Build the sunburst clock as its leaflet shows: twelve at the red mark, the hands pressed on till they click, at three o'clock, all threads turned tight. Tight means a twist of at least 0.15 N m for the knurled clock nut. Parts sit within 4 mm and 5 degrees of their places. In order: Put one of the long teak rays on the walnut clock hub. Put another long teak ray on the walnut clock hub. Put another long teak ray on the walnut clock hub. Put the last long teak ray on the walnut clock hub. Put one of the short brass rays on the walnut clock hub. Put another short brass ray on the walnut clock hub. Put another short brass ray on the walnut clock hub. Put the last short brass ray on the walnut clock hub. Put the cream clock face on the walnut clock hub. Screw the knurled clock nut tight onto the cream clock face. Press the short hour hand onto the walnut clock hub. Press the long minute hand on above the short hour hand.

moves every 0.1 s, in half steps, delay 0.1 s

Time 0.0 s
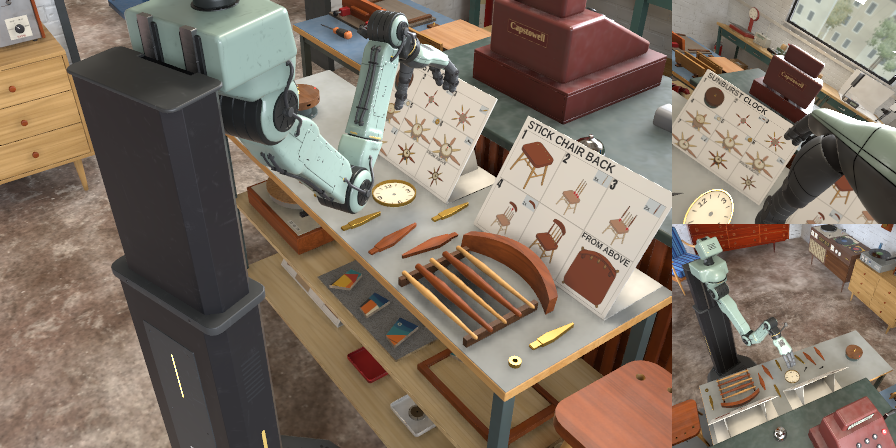C537 R543700641499599517581491558115t519487648i527625649m505626650r484626645e495715565

hold
Rm500498500
Ri497500500m500477498r500488501
Ri495500500m501448482r500451492
Ri493500499m502435455r502430465
Rm502452449r503439437
Rm502479463r504471444
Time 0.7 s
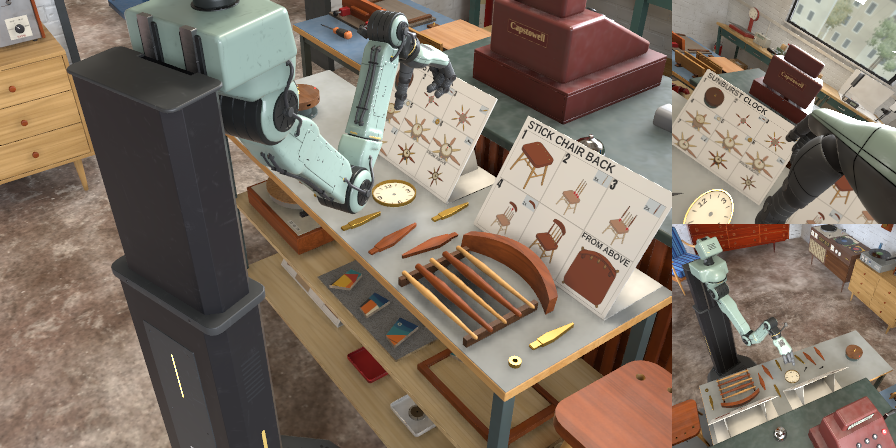C537 R543700641499599517581491558087t519487648i521622649m506563620r483564625e495715565

Rm501495485
Rm501498492r500500491
Rm500500494
R500506500m500500496
R500518500e500518500
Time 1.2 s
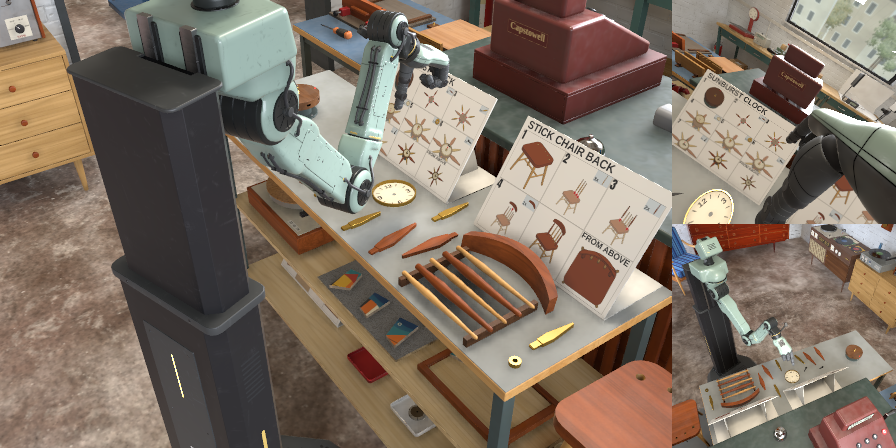C537 R543701641499599517581491558081t520487647i520621650m508553590r487549580e494716565

R500534500e500536500
R500546500e498546498
R500550500e496546496
R500546500e498544498
R500538500e502540502
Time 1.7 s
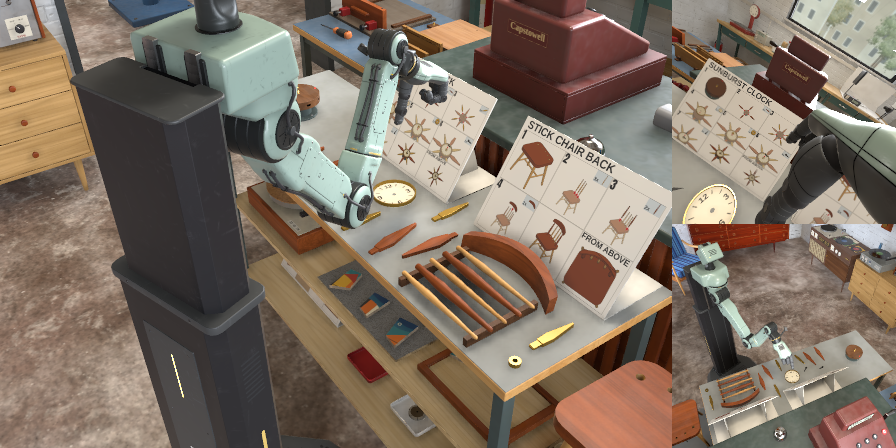C537 R543713641499599517581491558081t520487647i520621650m508553590r487549580e494727564

R500528500e505534509
hold
hold
hold
hold
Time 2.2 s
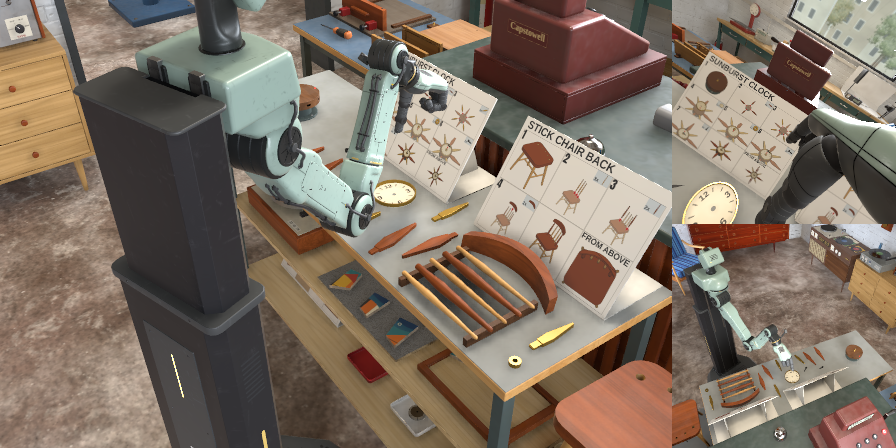C537 R543716641499599517581491558081t520487647i520621650m508553590r487549580e495731565

hold
R493518489499486494500t500502500i500499500
R487534476497472488500t500505501i500496500
R485540472498468484500t500508501i500493500
R485538472498468484500t500509501i500494499
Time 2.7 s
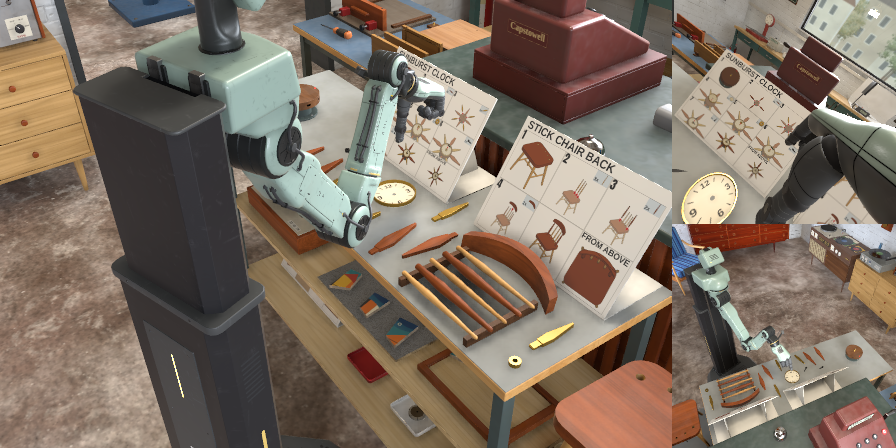C537 R541721638504599516571486569074t520490648i520614652m508553590r487549580e493735561

R485540472496468485500t500511500
R485542474496468485500t500511500i500495499
R485542474498468486500t500511500i500493500
R485540472498468486500t500509499i499490496
R485540472496468485500t500510493i500489490
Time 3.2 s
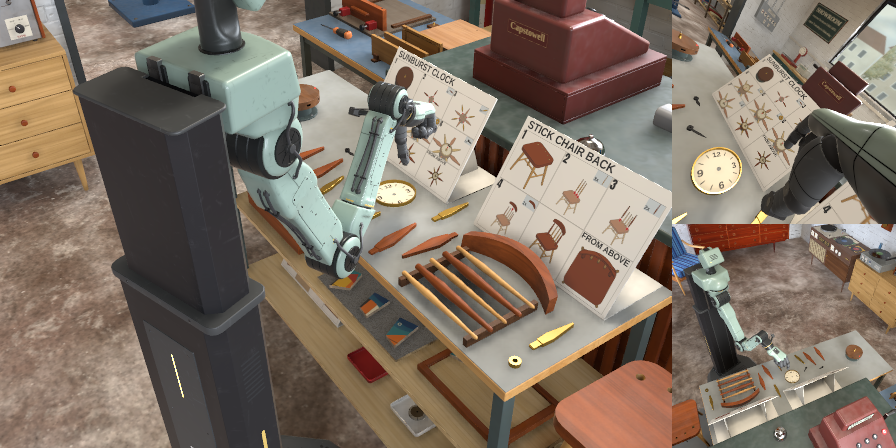C537 R537733630515598516541479589050t520508649i520602650m508553590r487549580e486745544

R485540472496468485500t501511485i501490485
R485540472496468485500t501510483i502491484
R485542472496468485500i502492490
R485542472496468485500t501505493i501497495
R487540472498468486500t501504497i500502501
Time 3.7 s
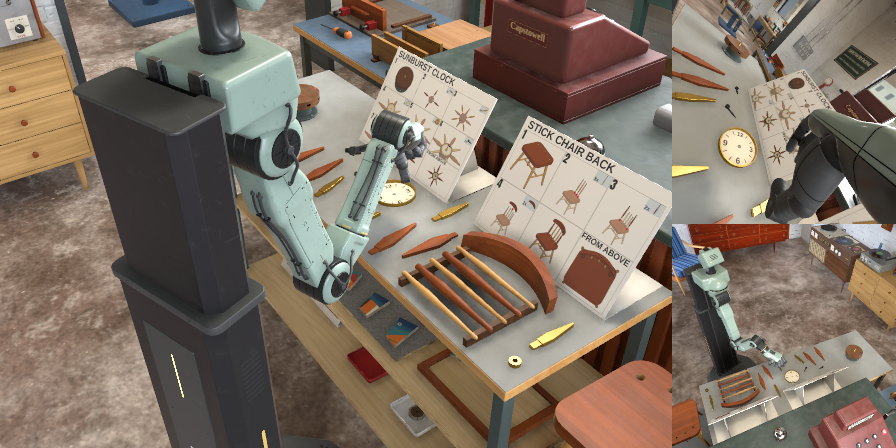C537 R533744622525595518509480597029t521522630i522587631m508553590r487549580e480750531

R487540472497468488500t501508497i500498500m500500498r500500498
R485540472495468487500t500498500i500498500m500500499r500500499
R485540472496468485500t500501500
R485540470496470485500m500500501r500500501
R485540472496468485500
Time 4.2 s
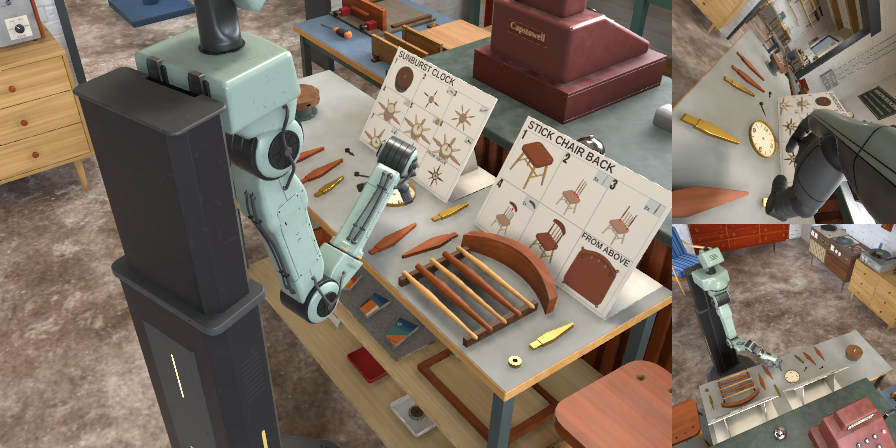C537 R530755614532592524476484596025t522526629i522586631m508553589r487549579e473753522

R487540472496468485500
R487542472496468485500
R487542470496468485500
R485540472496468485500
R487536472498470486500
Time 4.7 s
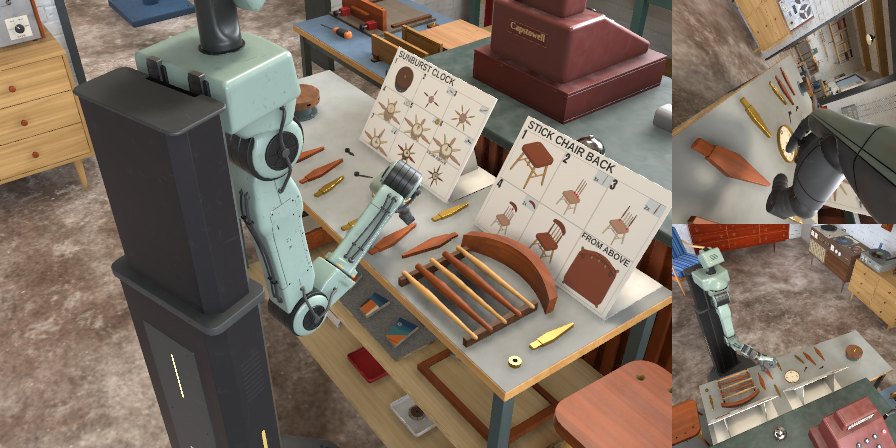C537 R526766607537588531446492584024t522527629i522586631m508553590r487549580e468754515

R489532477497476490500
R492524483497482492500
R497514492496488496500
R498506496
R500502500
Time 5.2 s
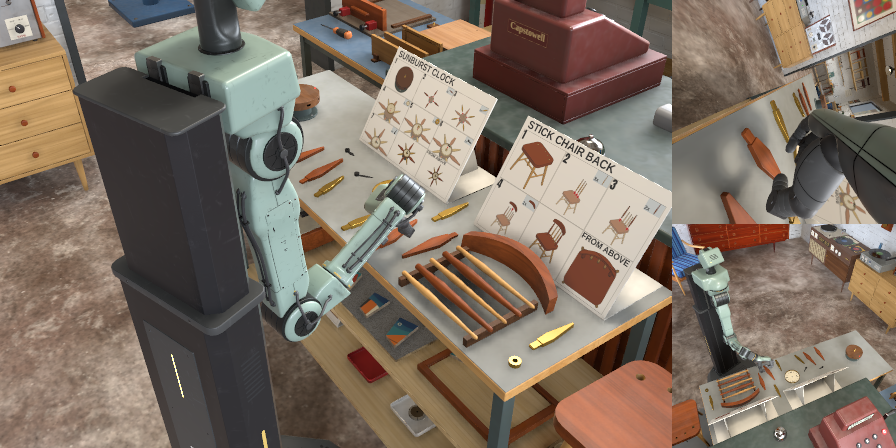C537 R525771603537586536434498575024t522527629i522586631m508553590r487549580e466754513

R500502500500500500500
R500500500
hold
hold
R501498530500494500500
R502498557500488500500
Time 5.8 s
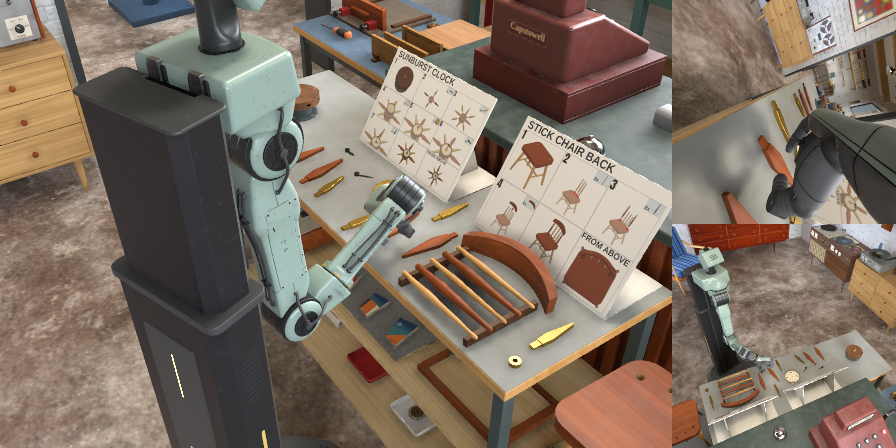C537 R524771606537586536432498573024t522527629i522586631m508553590r487549580e467754514

R502500549498490500500
R501500522500494500500
R499498506
R500498500
hold
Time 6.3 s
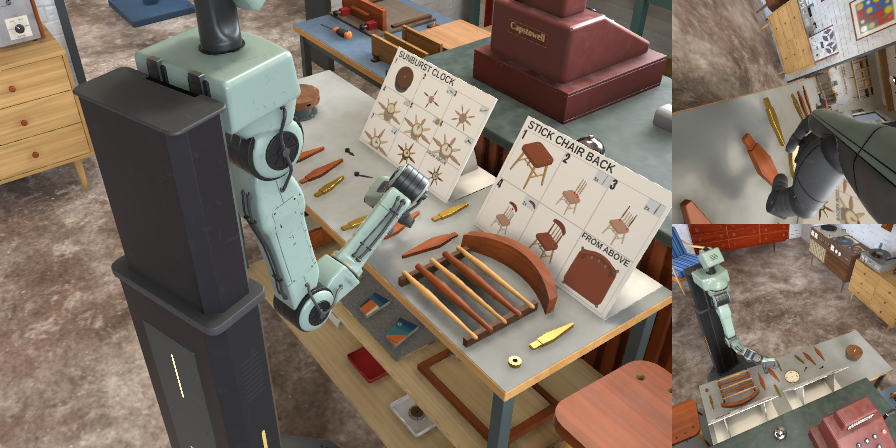C537 R525771612535586538428498570024t522527629i522586631m508553590r487549580e472754519

hold
hold
hold
R496518496
R496534496
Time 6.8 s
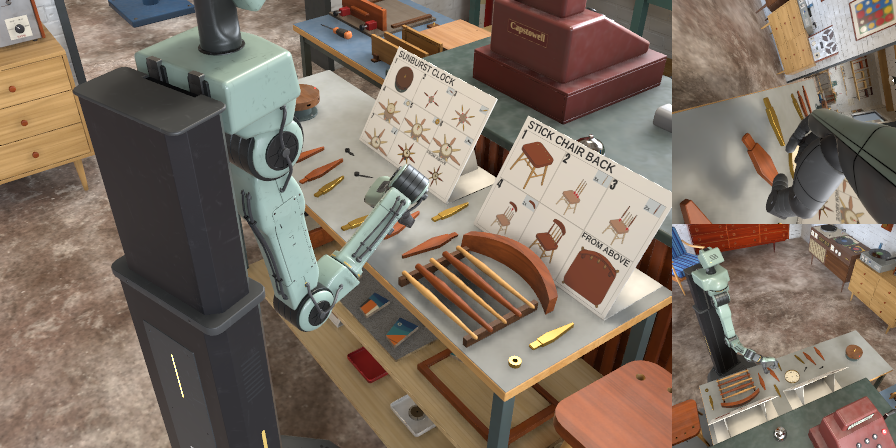C537 R525772612535586538428498570024t522527629i522586631m508553590r487549580e472754519

R496536496
R498530498
R498526498
R498522500
R500512500
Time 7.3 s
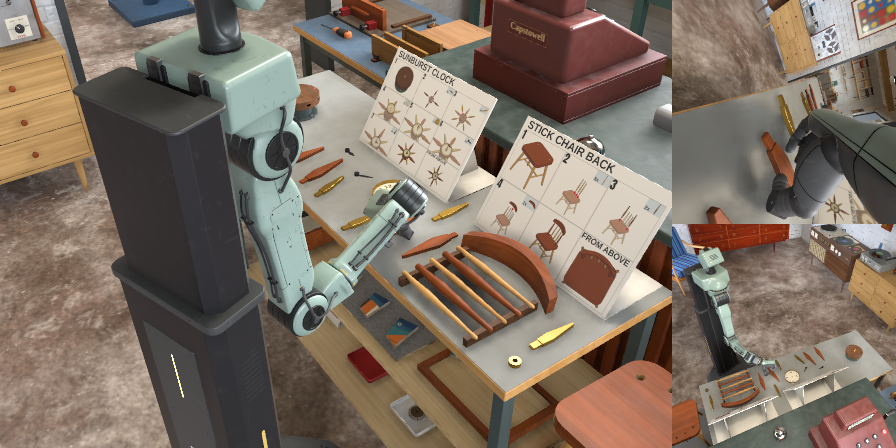C537 R524781612535586538428498570024t522527629i522586631m508553590r487549580e468754516

hold
R500504500498502500500t500501500i500498500
Rt501505500i501495500
hold
Ri501495500
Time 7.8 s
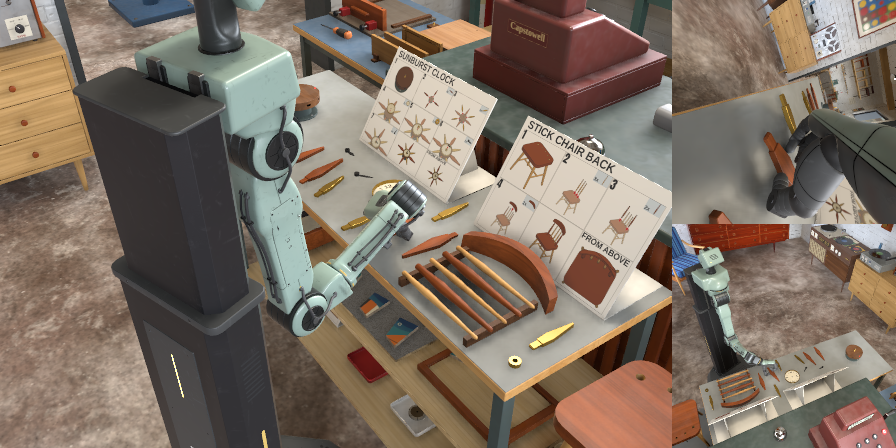C537 R524781612535586537429498570019t522530628i523583630m508553590r487549580e468754516

Ri500495500
hold
Rt500502500i501496500
Rt500500499i500498500
Rt500505498i501493498m500500497r500500497
Rt501511496i502488495m500499496r500500496
R500502498t501513496i502487495
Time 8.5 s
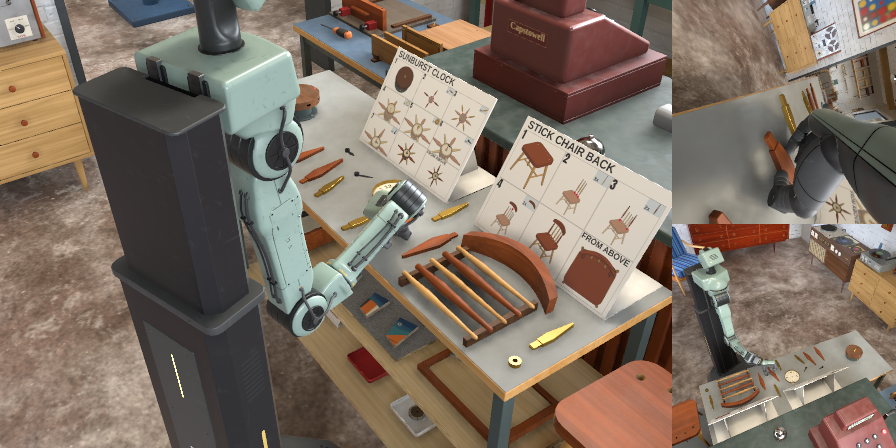C537 R524781612535586537429498570016t522532628i523580630m508553589r487549579e468754516

R500494498t501514495i502485494m500500496r500500496
R500482500i503485494m500500496
R502468500t501513495i502487495m500500496r500500497
R500462500t501509497i502491497m500500496r500500497
R500474500t501507497i501493497m500500496r500501497
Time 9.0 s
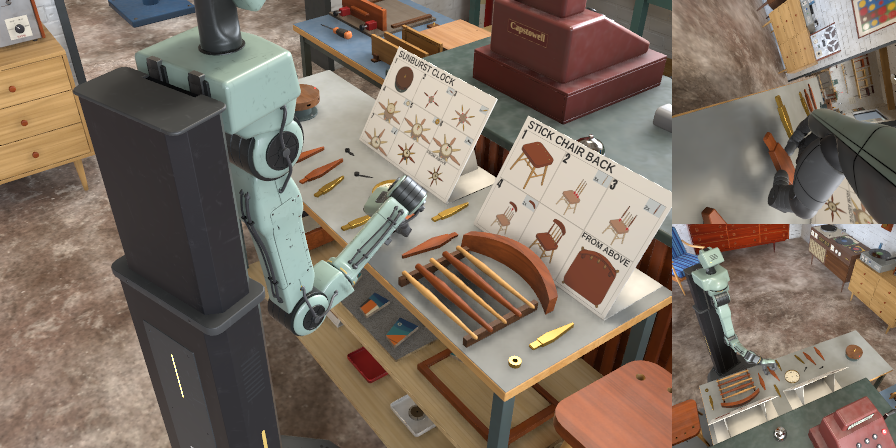C537 R524777611535586537429499570015t522532629i523579631m508552582r487549573e469754517

Rm500500496r500501497
Rm500500497r500501497
Rm500501498
R494496501500498500500m500501498r499501498
R457486503500490500500
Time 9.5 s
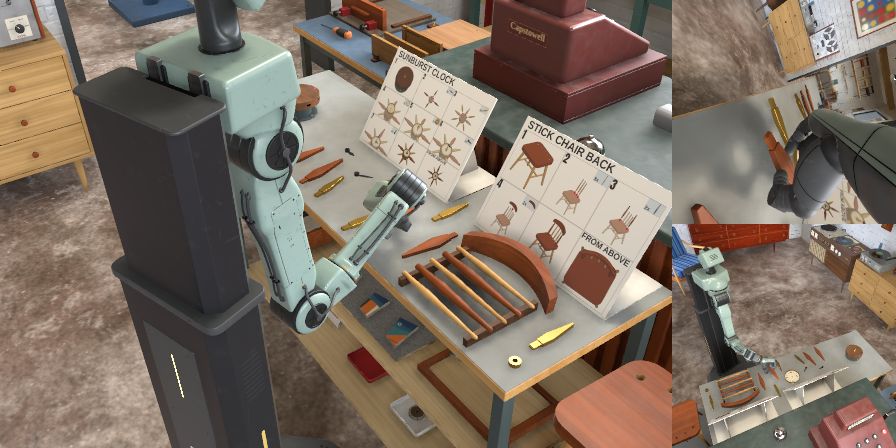C537 R524774611535586537429499570015t523532629i523579631m508552577r487550569e470754517

R419478505500482500500
R403474505500478500500
R401472505500478500500t500508497i501491497m500501500r500501499
R401472505500478500500t500510496i502490496
R401474505500478502500t500511496i502489495
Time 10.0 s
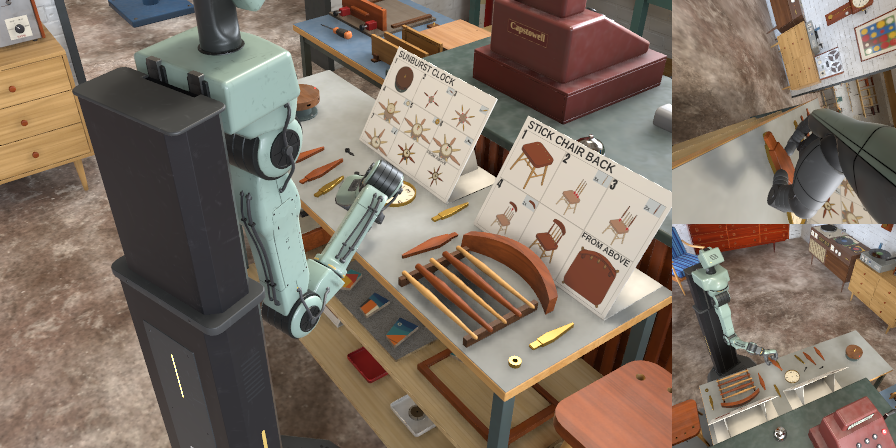C537 R501767613529586543418500557015t523532629i523579631m508554576r486551567e464754514

R401474505500478502500t500513495i502487494
R401474503502478502500t501514494i502486493
R402478497502476502500t501515494i503485493
R400480493500476502500
R400482491500476502500
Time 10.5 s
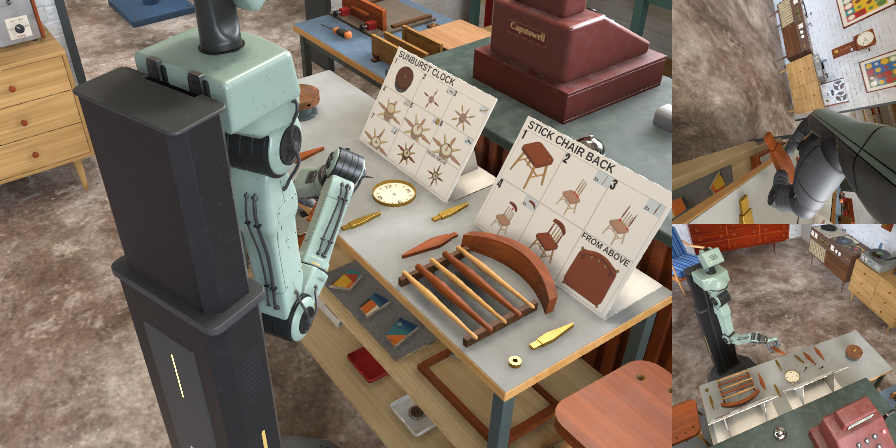C537 R476761613521585548409500541015t523532629i523579631m508554576r486552567e462754511

R403486487500476504500
R404488481500476504500
R402488477500474502500
R402492475500474502500
R405496471500474502500
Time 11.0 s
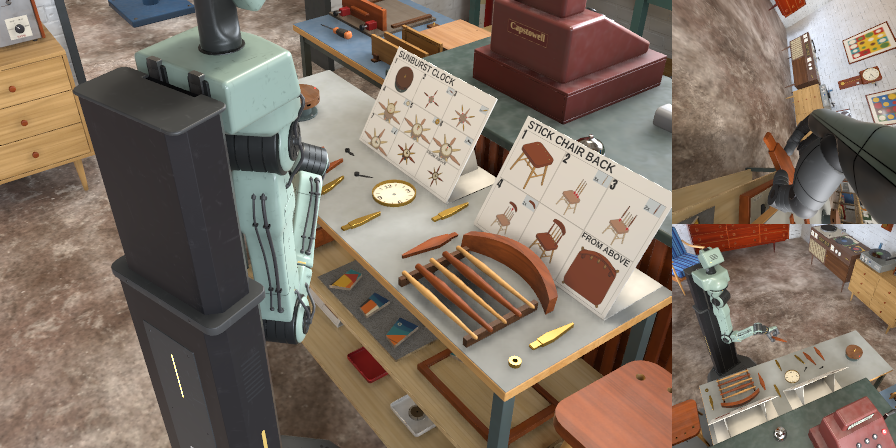C537 R449757609510586551402500520015t523532629i524579631m508554576r486552567e461754509

R405498467500474502500
R404498463500474504500
R404498463500474504500
R406500461500474502500
R404500461500472502500
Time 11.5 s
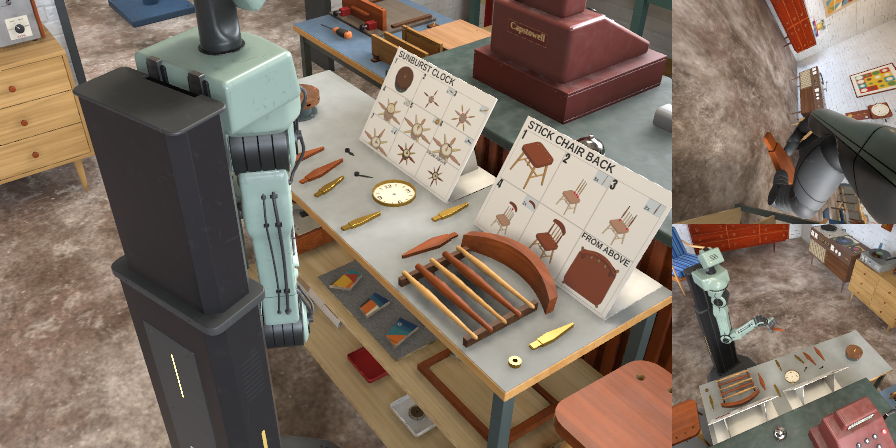C537 R419756598497586551400500494015t523532629i524579631m508554576r486552567e462754506

R404500461500472504500
R406500459500474504500
R408500457500474502500
R411500454500474502500
R413500450498474504500
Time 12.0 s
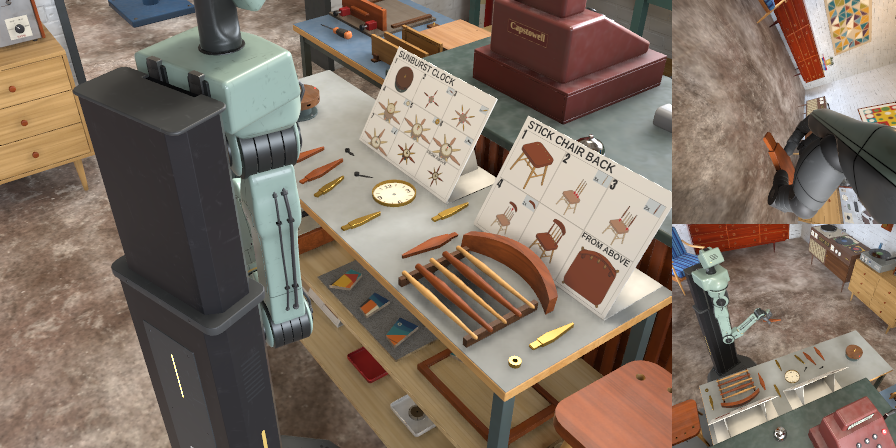C537 R396756588486586550404500473015t523532629i524579631m508554576r486552567e462754509

R416500444498474502500
R418500442500474502500
R420500439500474504500
R423500435498476504500
R426500429498476502500
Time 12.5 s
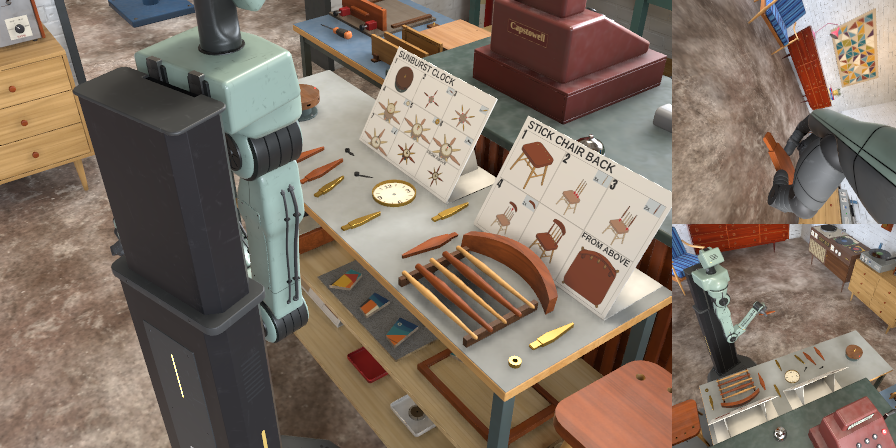C537 R371757570473586544414499449015t523532629i524579631m508554576r486552567e458754513

R428500427500474502500
R430500426500476502500
R430500424498476502500
R432500424498476502500
R436500428498476502500
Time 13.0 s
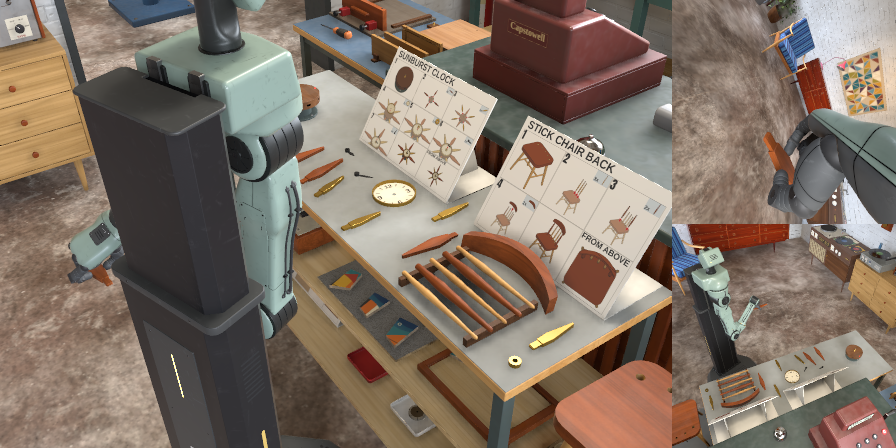C537 R353757551465586538426500433015t523532629i524579631m508554576r486552567e452754516

R445500439498480502500
R457500455498486502500
R475500473498492502500
R489498489498496502500
Rt502513494i502487494
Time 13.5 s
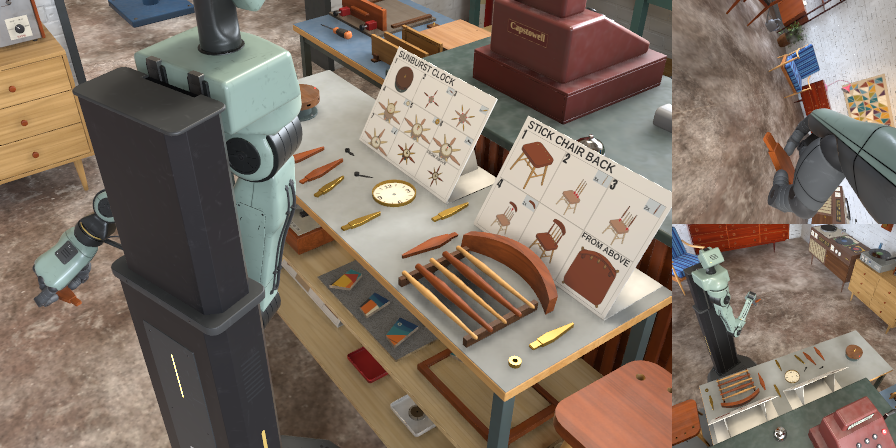C537 R340757537460586532437499423015t523532629i524579631m508554576r486552567e445753517

R500500500500498500500t501509496i500491496m500500499
Rt501507497i500493497
hold
hold
Rm500500501 B500500498
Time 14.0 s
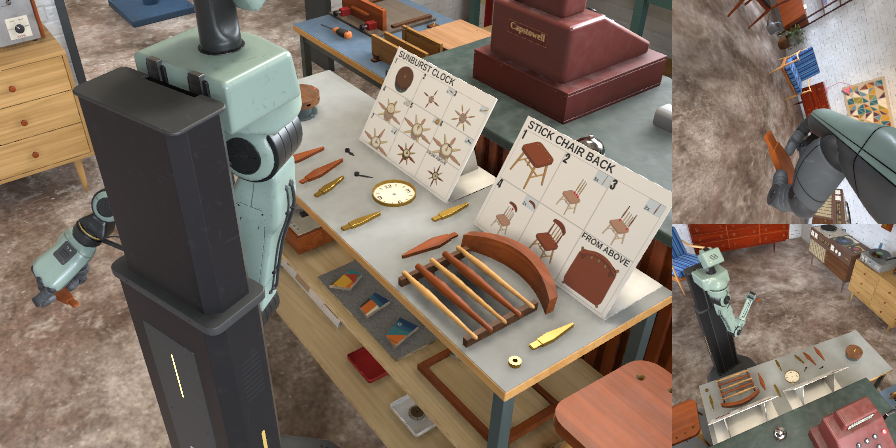C537 R339757536459586531438499422015t523532629i523579631m508554575r486552567e444753517

B500500494
B500500490
B500500486
B500500482
B500500478
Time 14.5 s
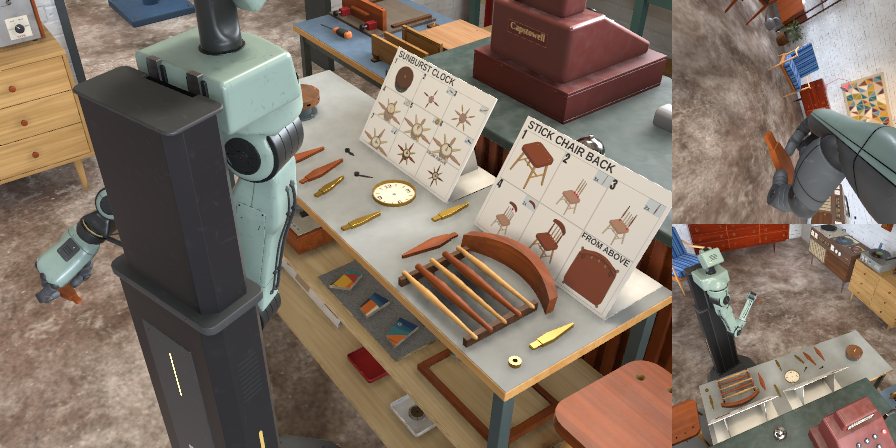C537 R341757540460586532435499424015t523532629i523579631m508554576r486552567e445753517

B501500474
B501500470
B500500467
B500500463
R500500500 B500500460
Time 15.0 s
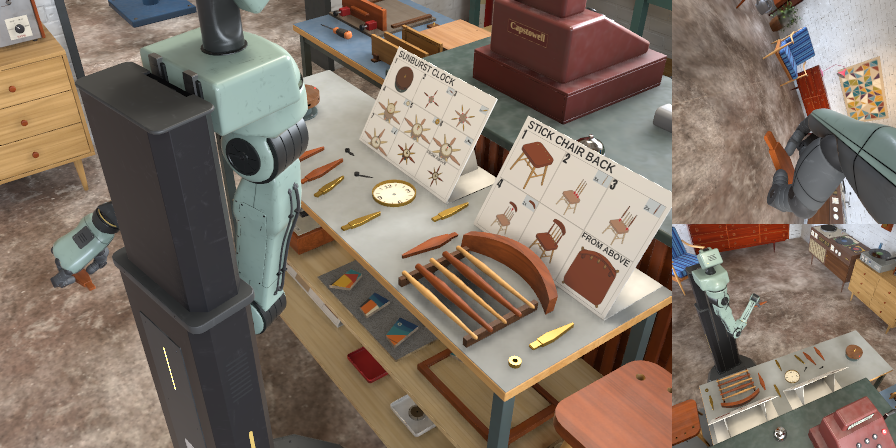C537 R348757553464586537426499433015t523532629i523579631m508554576r486552567e448753518

B500500456
B501500453
B501500450
B501500448
B500500445
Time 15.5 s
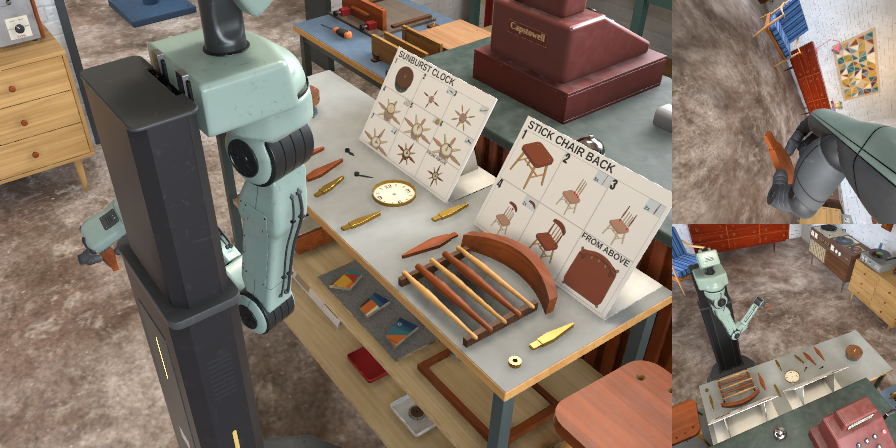C537 R361757571472586543415499447015t523532629i523579631m508554576r486552567e453753518

B500500443
B501500440
B501500438
B501500436
B501500434
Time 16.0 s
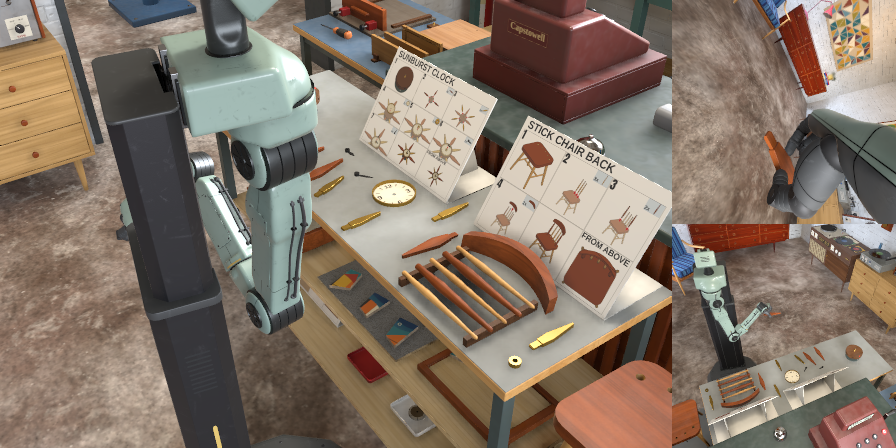C537 R381757590483586548405498468016t523532629i523579631m508554576r486552567e458753516

Rt499507497 B500500433
B500500432
B501500431
R502500500 B501500430
B501500429
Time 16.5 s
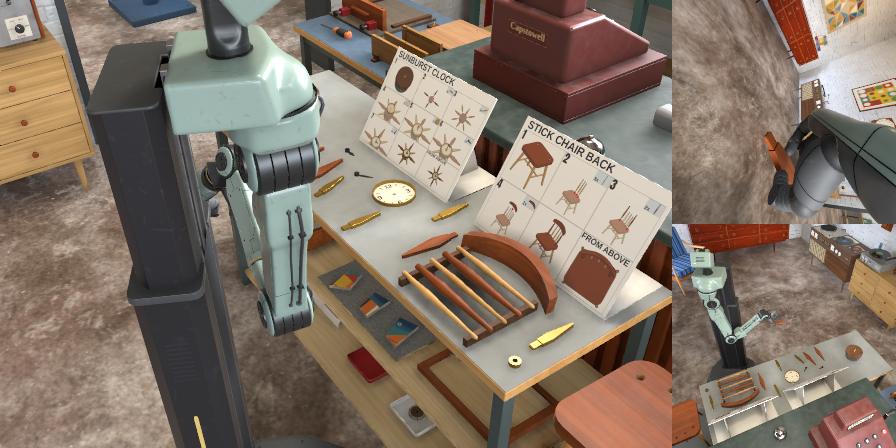C537 R405757603494586551400499492015t523532629i523579631m508554576r486552567e463753514

B501500428
B501500429
B500500430
B500500430
B501500430
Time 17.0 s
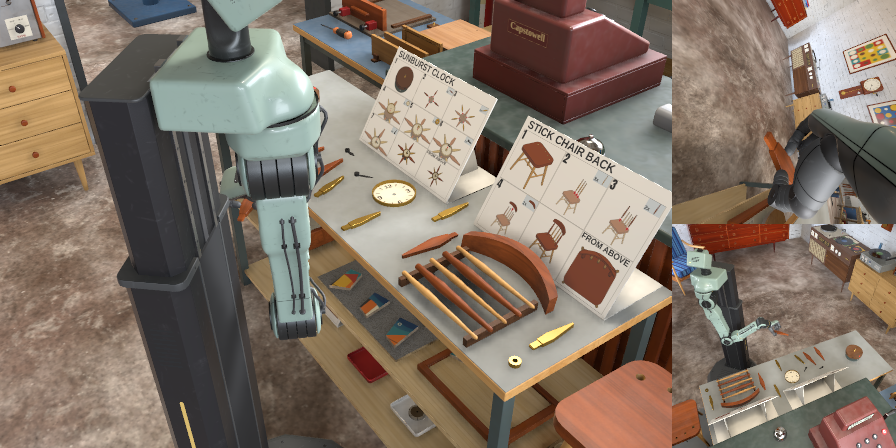C537 R440757611510586550402498521015t523532629i523579631m508554576r486552567e469753509

B501500431
B501500431
B501500433
B501500435
B500500436
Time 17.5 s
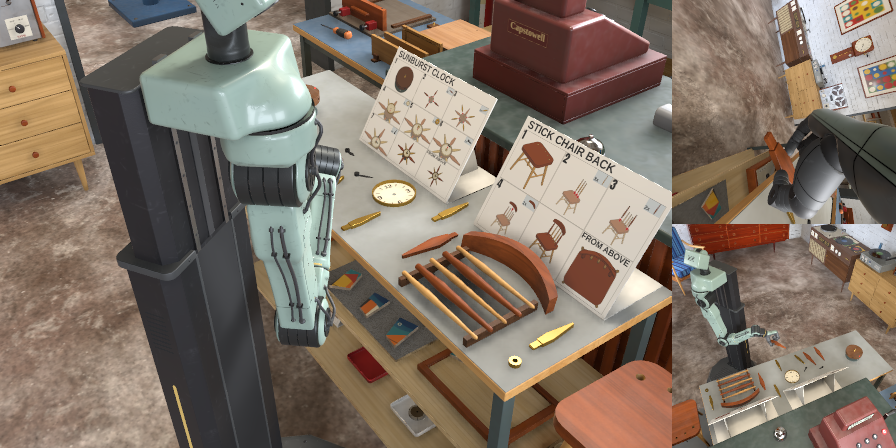C537 R468757610521586547410498544015t523532629i523579631m508554576r486552567e472753504

B500500438
B501500441
B501500444
B501500446
B500500448
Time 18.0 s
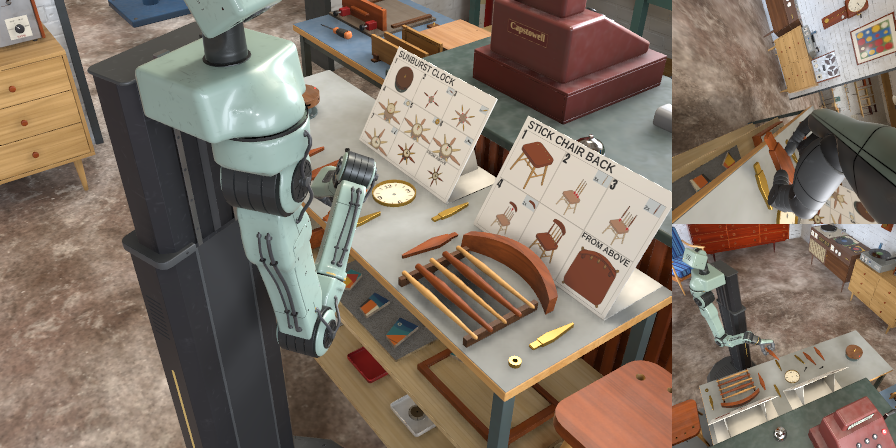C537 R494757603531586541422498563015t523532629i523579631m508554576r486552567e474753499

B500500451
B501500454
B501500457
R500498500 B500500460
B500500464
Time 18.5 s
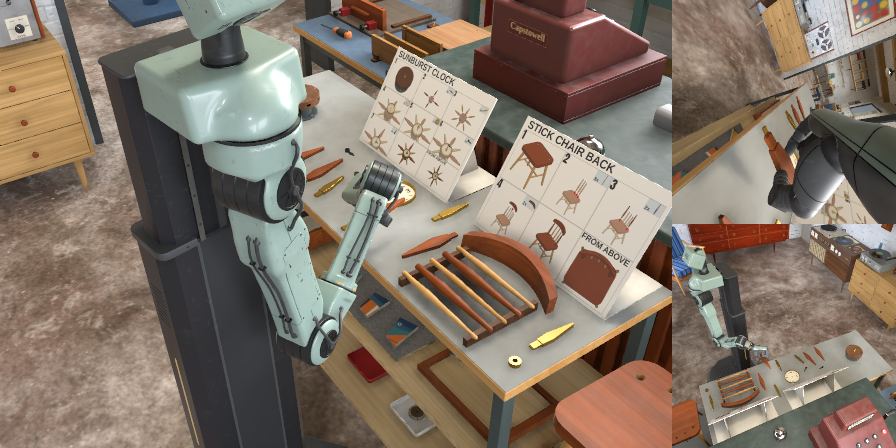C537 R513757593538586534435498576015t523532629i523579631m508554576r486552567e474753495

R498500502 B501500468
B501500472
B500500475
B500500479
B500500483
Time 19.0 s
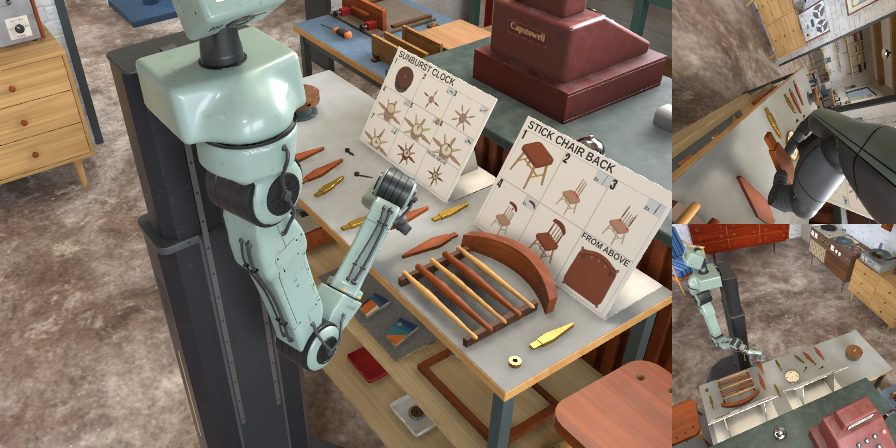C537 R524757586542586530444498583015t523532629i523579631m508554576r486552567e474753492

R498500502 B500500487
B500500491
B500500495
hold
B496500500
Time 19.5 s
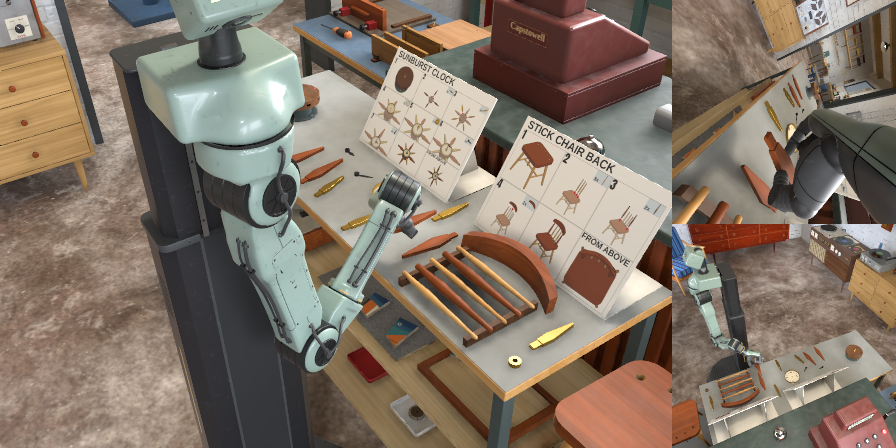C537 R527757583543586528447499585015t523532629i523579631m508554576r486552567e474753491

B491500501
B486500501
B482500501
B478500500
B473500500
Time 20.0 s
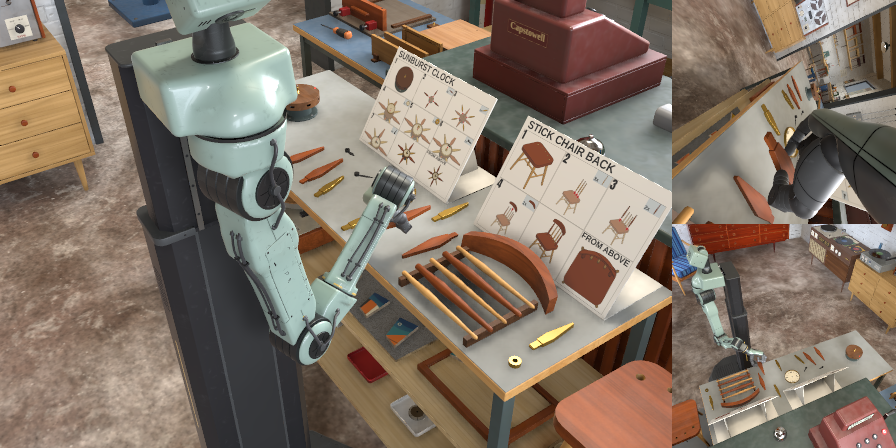C537 R523757590543586528447498585015t523532629i523579631m508554576r486552567e470753498

B469500500
B465500501
B460500500
B456500500
B453500500
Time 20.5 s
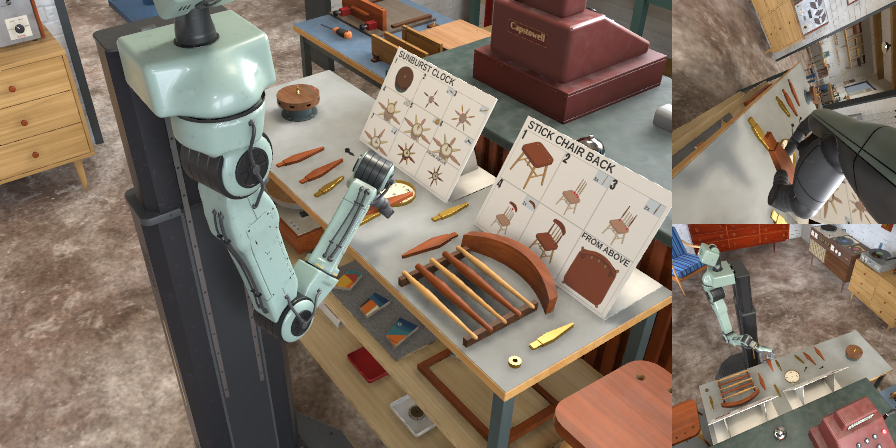C537 R513757608543586528447498585015t523532629i523579631m508554576r486552567e459753515

B451500500
B448500500
B444500500
B441500500
B440500500
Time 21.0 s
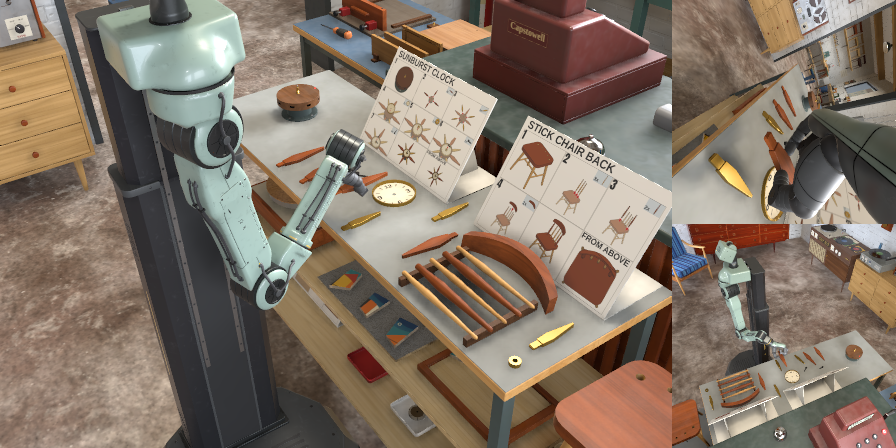C537 R499757630543586528447498585015t523532629i523579631m508554576r486552567e448753535

B438500500
B436500500
B435500500
B435500500
B434500500
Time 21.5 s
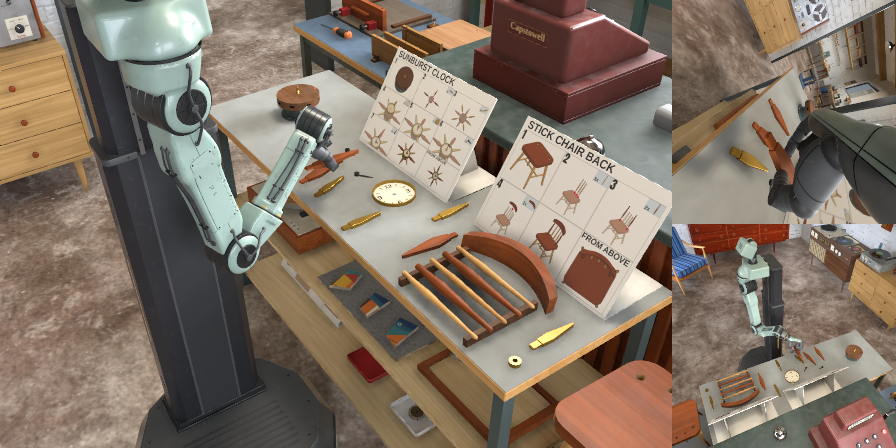C537 R479757664543586528447499585015t523532629i523579631m508554576r486552567e426753571

B434500500
B434500500
B434500500
B435500500
B437500501
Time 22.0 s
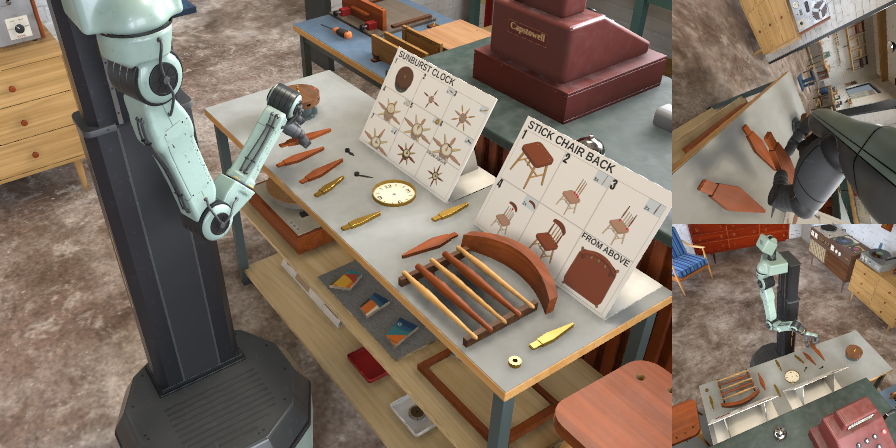C537 R462757692543586528447499585015t523532629i523579631m508554576r486552567e411753596

B438500501
B440500500
B443500500
B445500500
B447500500
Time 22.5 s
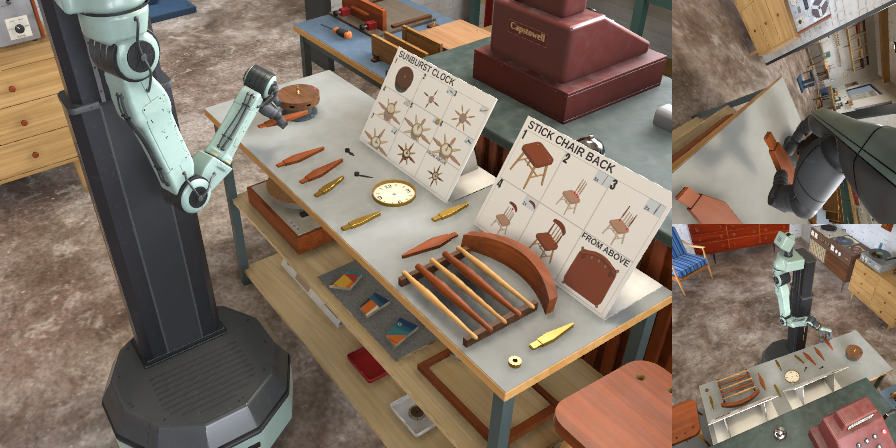C537 R445757720543586528447499585015t523532629i523579631m508554576r486552567e394753625

B450500500
B454500500
B458500500
B461500500
B465500500
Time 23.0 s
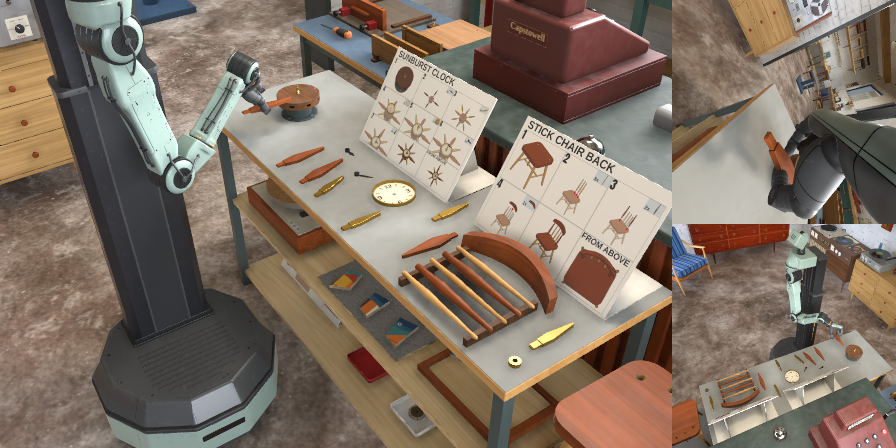C537 R431757744543586528447499585015t523532629i523579631m508554576r486552567e378753652

B469500500
B474500500
B478500500
B483500500
B487500500
